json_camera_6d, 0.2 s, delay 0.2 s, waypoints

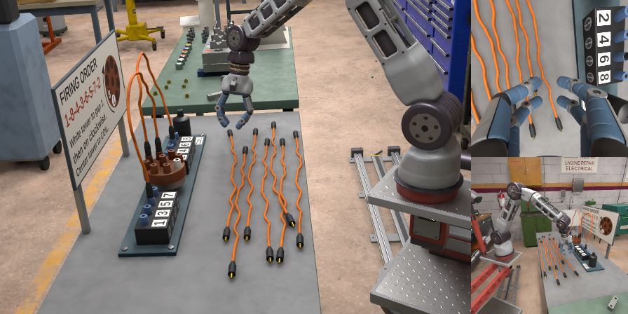R -8 -104 1754, -12 95 28, -98 -16 12, 24, tips 18 -20 146, 18 20 146, -18 20 147, -18 -20 147. Base. Camera 773, -8 -90 -43
{"arm": {"position": [-0.008, -0.104, 1.754], "rotation": [-0.155, 0.261, -0.953, -0.981, -0.158, 0.116], "gripper": 0.024, "thumb": [0.018, -0.020, 0.146], "index": [0.018, 0.020, 0.146], "middle": [-0.018, 0.020, 0.147], "ring": [-0.018, -0.020, 0.147]}, "base": [0.000, 0.000, 0.000]}

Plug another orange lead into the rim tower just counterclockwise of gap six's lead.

{"arm": {"position": [0.025, -0.103, 1.776], "rotation": [-0.060, 0.438, -0.897, -0.996, 0.038, 0.086], "gripper": 0.025, "thumb": [0.018, -0.020, 0.146], "index": [0.018, 0.020, 0.146], "middle": [-0.018, 0.021, 0.147], "ring": [-0.018, -0.020, 0.147]}, "base": [0.000, 0.000, 0.000]}
